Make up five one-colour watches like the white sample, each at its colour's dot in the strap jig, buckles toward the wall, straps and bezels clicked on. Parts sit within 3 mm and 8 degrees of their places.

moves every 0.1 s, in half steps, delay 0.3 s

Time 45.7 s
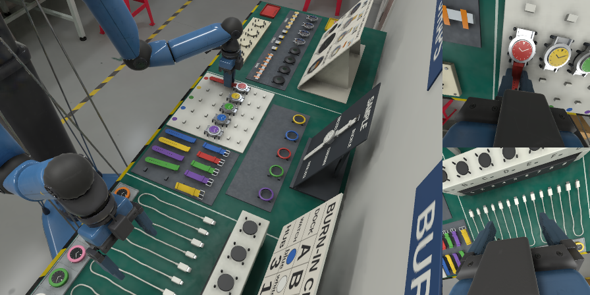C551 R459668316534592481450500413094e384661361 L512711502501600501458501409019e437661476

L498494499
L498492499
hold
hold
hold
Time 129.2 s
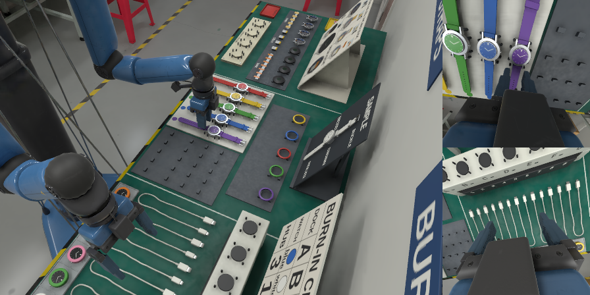C551 R460668317534592481450500413094e384661361 L494704442502600499459500409027e419664467

L601498459495500491500
L600498460496500489500
L600498460496500489500
L600500460495500491500
L601500459493500489500
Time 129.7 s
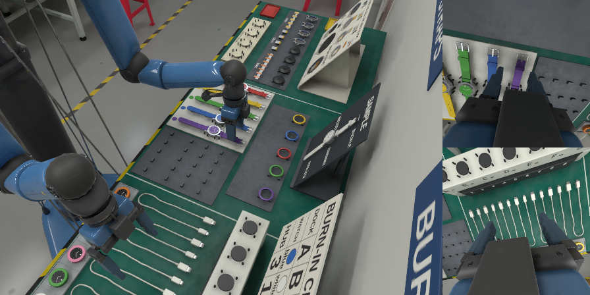C551 R460668317533592481450500413094e384661361 L522704431510599495458500409053e441660459

L601502459495500488500
L596504462496500489500
L574508470496500492500
L549512481498500493500
L523508491
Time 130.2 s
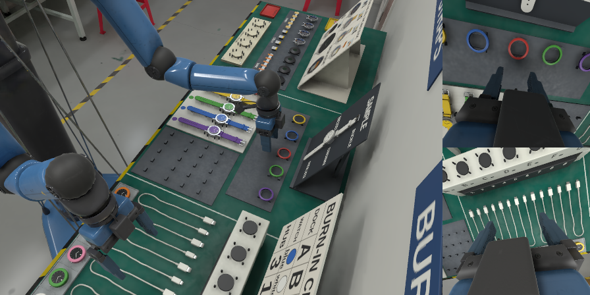C551 R460668317533592481450500413094e384661361 L549705420519598491458500409053e462649451

hold
L499500502
hold
hold
hold
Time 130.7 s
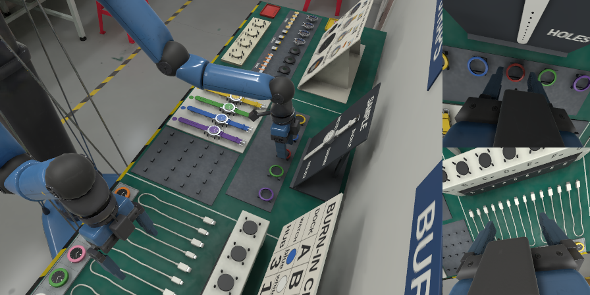C551 R460668317533592481450500413094e384661361 L556706418521597490458500409053e468645449

L496510502
L495520503
L497524500
L501518498
L503510500
hold
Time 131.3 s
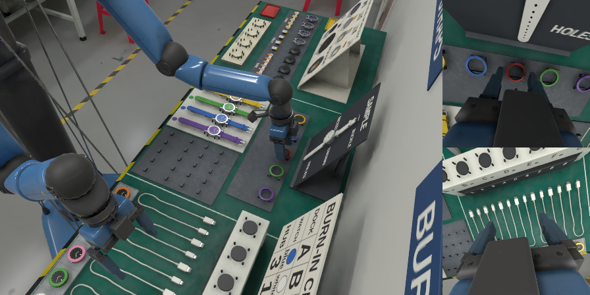C551 R460668317533592481450500413094e384661361 L555710418521597490458500409053e467645450

L500500500
L498498499500500500460
L498498499500500500460
L500500500500500500460
hold
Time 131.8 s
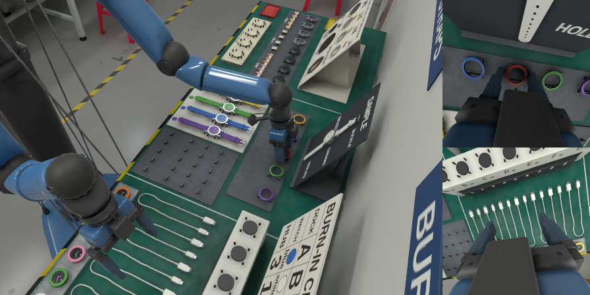C551 R460668317533592481450500413094e384661361 L555712418522597490458500409053e468645449

L500498500500500500460
L500498500500500500490
L499500502500500500490
L499500502500500500490
hold
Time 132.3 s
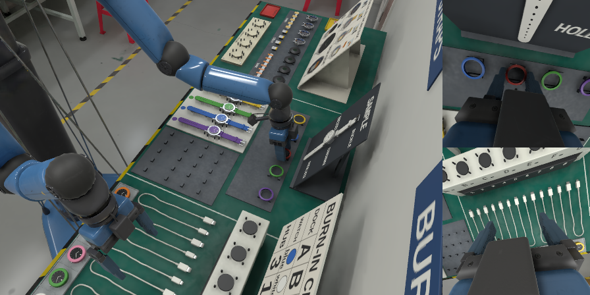C551 R460668317533592481450500413094e384661361 L555712418521597490458500409043e468645449

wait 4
L500482500
L499464504
L489462530
L477468559
L468478583
L463488596
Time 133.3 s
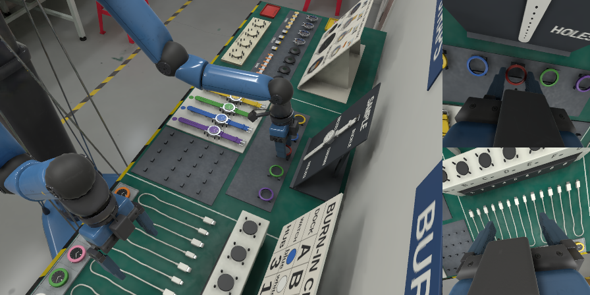C551 R460668317533592481450500413094e384661361 L554706420522597491458501409043e466647451

L459496601
L460498602
L460500602
L460502599
L462502600
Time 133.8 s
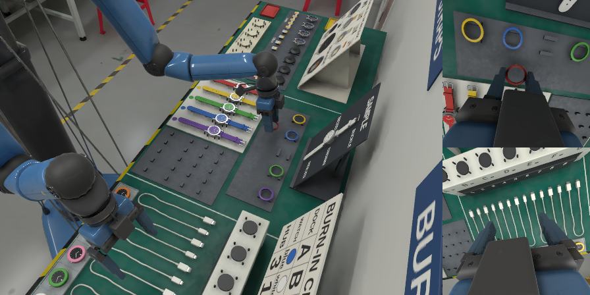C551 R460668317533592481451500413094e384661361 L544702446522597490458500409043e453656463

L462500600
L462500600
L462500600500500500500
L460504599
L463508596
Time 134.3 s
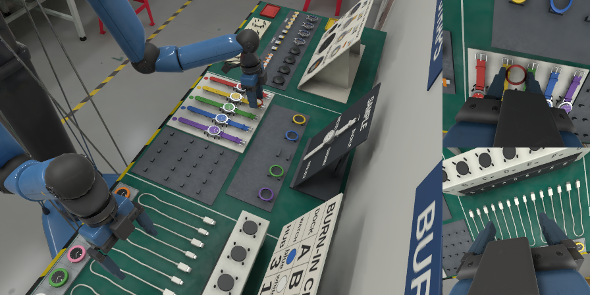C551 R460668317533592481451500413094e384661361 L533703473522597490458500409043e442660471

L470518574
L481524549
L491518524
hold
hold
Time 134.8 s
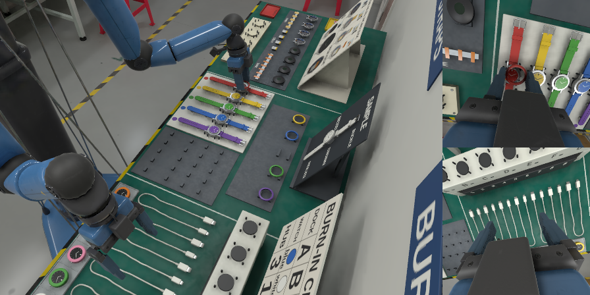C551 R460668317534592481450500413094e384661361 L524706495522597490457500409043e437661476

hold
L500502500
L499504502
L499506502
L500508500
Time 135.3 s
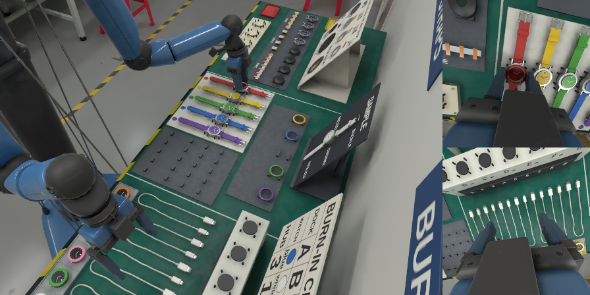C551 R460668317533592481450500413094e384661361 L524707496522597490458500409043e437661476

L500512500
L500512500
L500504500
L500500500500498500510
L500500500499500502506
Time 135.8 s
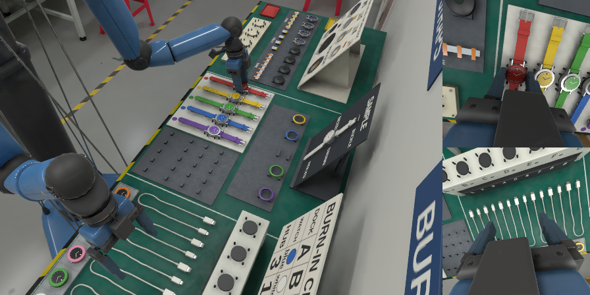C551 R460668317534592481450500413094e384661361 L524709496522597490458500409043e437661476

hold
L500500500500500500500
hold
hold
L500496500502500501500
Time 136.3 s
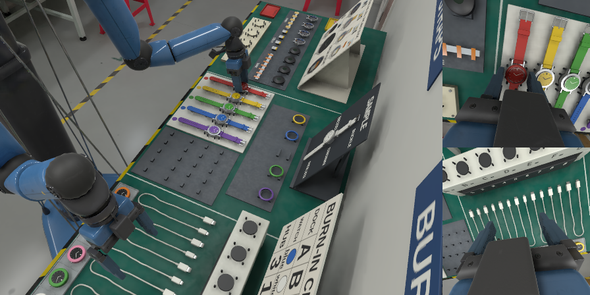C551 R460668317533592481450500413094e384661361 L524709496521597490458500409053e437661476

L500492500505500512500
L501488498511500522500
L503488500514500527500
L501494498513500529500
L501496498507500516500
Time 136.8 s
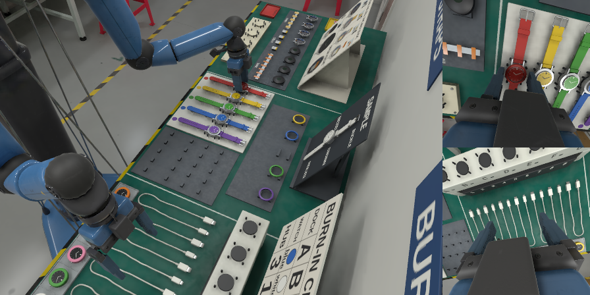C551 R460668317534592481450500413094e384661361 L524707496513599494458500409049e441660476

L500498500503500505500
hold
L497498500500500500486
hold
hold
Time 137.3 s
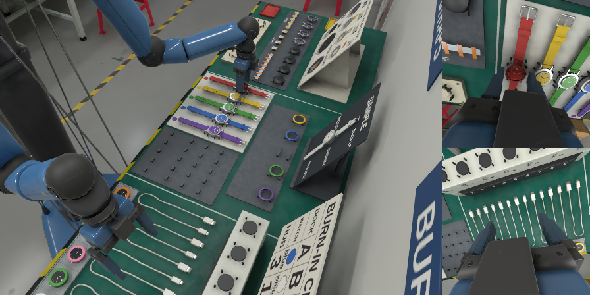C551 R460668317533592481450500413094e384661361 L525707496500600500458500409049e448658476

hold
hold
L500500500
L500502500
L500508500
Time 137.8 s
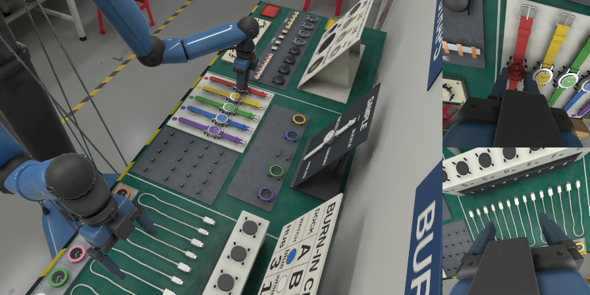C551 R460668317533592481450500413094e384661361 L524707496500600500458500409035e447658476

L500514500
L500520500
L500528500
L500528500
hold
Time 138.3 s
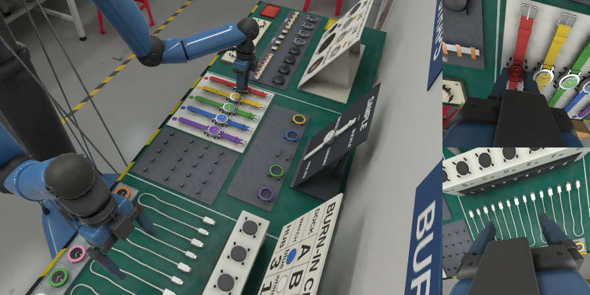C551 R460668316534592481451500413094e384661361 L524708496500600501458501409035e447658476

hold
L500504500
L505484497
L528476479498500496500
L551478457496500492518
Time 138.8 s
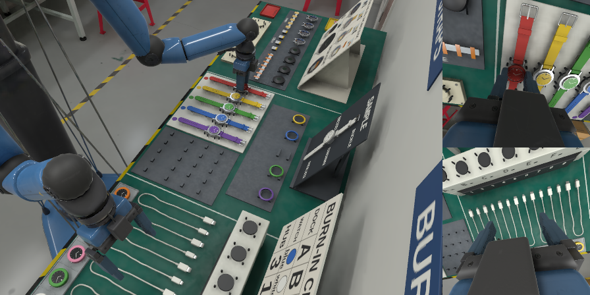C551 R459668316534592481450500413094e384661361 L524708496500600500458500409035e448658476

L569488441493500489500
L580494434493500486500
L586498430493500486500
L587500429493500486500
L588500427494500485500
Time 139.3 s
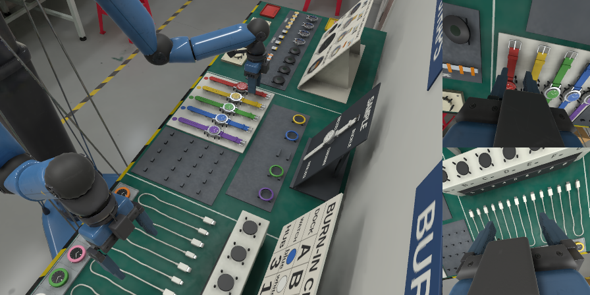C551 R460668317534592481450500413094e384661361 L539704484507600496458500409045e456654474

L588498427494500485500
L585500428493500486500
L581502432493500486500
L563508448496500489500
L544512466496500492500
